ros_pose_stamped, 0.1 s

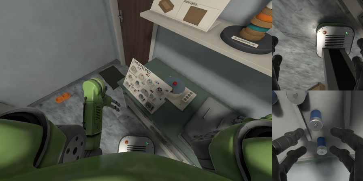R 274 -743 82, 14 -21 -97, 83 55 0, 42, tips 18 -29 146, 18 29 147, -18 29 146, -18 -28 146. L 325 211 180, 0 0 -100, 0 -100 0, 126, tips 18 74 147, 18 -74 147, -18 -74 147, -18 74 147. Base. Camera 100 2 781, 53 3 -85, 6 -100 0
right_pose: {position: {x: 0.2741, y: -0.7429, z: 0.0818}, orientation: {x: 0.469, y: 0.874, z: -0.061, w: 0.114}}
right_gripper: {position: 0.0420}
right_thumb: {thumb_x: 0.0182, thumb_y: -0.0291, thumb_z: 0.1465}
right_index: {index_x: 0.0184, index_y: 0.0288, index_z: 0.1466}
right_middle: {middle_x: -0.0184, middle_y: 0.0289, middle_z: 0.1463}
right_ring: {ring_x: -0.0184, ring_y: -0.0285, ring_z: 0.1464}
left_pose: {position: {x: 0.3248, y: 0.2112, z: 0.1803}, orientation: {x: -1.000, y: 0.000, z: 0.001, w: 0.001}}
left_gripper: {position: 0.1261}
left_thumb: {thumb_x: 0.0184, thumb_y: 0.0740, thumb_z: 0.1466}
left_index: {index_x: 0.0184, index_y: -0.0741, index_z: 0.1465}
left_middle: {middle_x: -0.0184, middle_y: -0.0741, middle_z: 0.1465}
left_ring: {ring_x: -0.0184, ring_y: 0.0741, ring_z: 0.1465}
base: {forward: 0.0000, left: 0.0000, turn_left: 0.000}

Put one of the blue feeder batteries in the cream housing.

right_pose: {position: {x: 0.2719, y: -0.7451, z: 0.0666}, orientation: {x: 0.469, y: 0.874, z: -0.061, w: 0.114}}
right_gripper: {position: 0.0421}
right_thumb: {thumb_x: 0.0185, thumb_y: -0.0299, thumb_z: 0.1461}
right_index: {index_x: 0.0184, index_y: 0.0288, index_z: 0.1470}
right_middle: {middle_x: -0.0184, middle_y: 0.0285, middle_z: 0.1463}
right_ring: {ring_x: -0.0184, ring_y: -0.0288, ring_z: 0.1465}
left_pose: {position: {x: 0.3248, y: 0.2110, z: 0.1803}, orientation: {x: -1.000, y: 0.000, z: 0.001, w: 0.001}}
base: {forward: 0.0001, left: 0.0000, turn_left: 0.000}
